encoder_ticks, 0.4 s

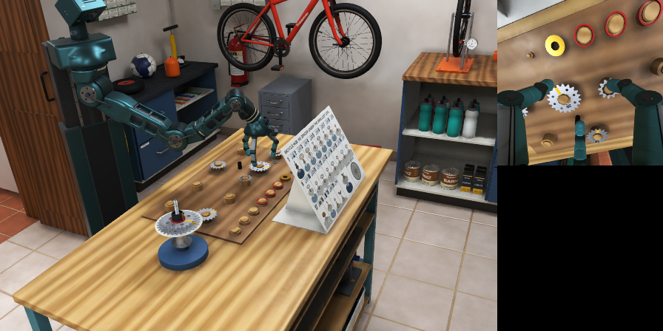R joints -50 51 78 14 -91 163, 437 458 103, 0 0 -100, -33 -95 0, 93, tips 0 -55 153, 48 28 152, -47 27 153. Torso joints 590. Base. Camera 1764 -381 849, -77 46 -45, 54 84 -7
1485,2630,2930,2202,1017,3907,93,0,-55,153,48,28,152,-47,27,153,590,0,0,2048

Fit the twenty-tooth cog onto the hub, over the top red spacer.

1421,2590,2924,2202,1064,3899,94,0,-55,153,48,28,152,-48,27,152,590,0,0,2048
